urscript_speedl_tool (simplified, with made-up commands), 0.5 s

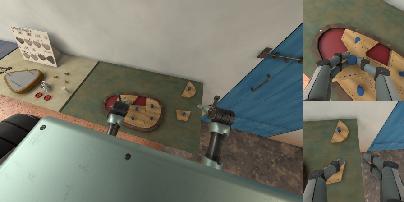R 343 615 320, 18 78 60, 96 0 -29, 44, tips 0 -31 146, 12 30 146, -12 30 146. L -190 664 362, -17 82 55, 95 -2 31, 13, tips 0 14 145, 12 -16 146, -12 -16 146. Base. Camera 776, 0 86 51, 100 0 0

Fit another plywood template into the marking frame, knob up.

right: speedl(in_tool([0.000, 0.000, 0.000, 0.00, 0.00, 0.00]), a=5)
right: rq_move(166)
right: set_thumb([0.000, 0.000, 0.000])
right: set_index([0.000, 0.000, 0.000])
right: set_middle([0.000, 0.000, 0.000])
left: speedl(in_tool([0.009, -0.071, 0.047, 0.42, 0.01, -0.60]), a=5)
left: rq_move(254)
left: set_thumb([0.000, 0.000, 0.000])
left: set_index([0.000, 0.000, 0.000])
left: set_middle([0.000, 0.000, 0.000])
set_base([0.000, 0.000, 0.000])
